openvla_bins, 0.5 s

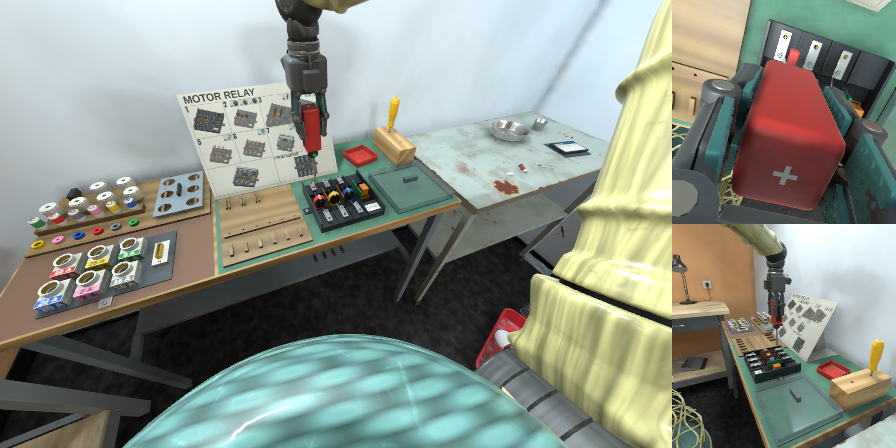R -63 -243 563, 0 67 74, 93 -28 25, 42. Camera 482, 0 -67 -74

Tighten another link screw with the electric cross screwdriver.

124 132 130 128 128 128 72
